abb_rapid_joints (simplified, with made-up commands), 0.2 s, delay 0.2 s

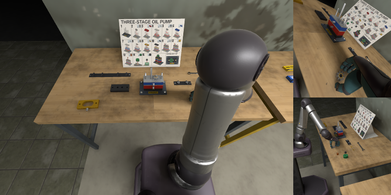R joints -7 21 -55 123 66 63 -118, 385 -120 16, -4 8 -100, 85 53 0, 46, tips 15 16 124, 21 78 125, 4 77 125, -12 78 122, -28 80 109. Torso joints 569. Camera 14 155 594, 57 1 -82, 2 -100 0
MoveAbsJ [-7.5,21.2,-54.8,123.1,66.2,62.8,-118.2], v10, fine, tool0;
g_MoveTo 46.0;
Set_thumb [14.8,16.5,124.5];
Set_index [21.2,77.7,125.5];
Set_middle [4.2,77.2,124.9];
Set_ring [-12.1,77.7,121.8];
Set_little [-27.7,79.9,109.3];
Set_torso [568.8];

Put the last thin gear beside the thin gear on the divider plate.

MoveAbsJ [-7.5,21.2,-54.8,123.2,66.2,62.8,-118.2], v10, fine, tool0;
g_MoveTo 21.7;
Set_thumb [14.8,29.5,124.5];
Set_index [21.2,64.1,125.5];
Set_middle [4.2,64.6,125.0];
Set_ring [-12.1,64.1,121.9];
Set_little [-27.7,67.9,109.3];
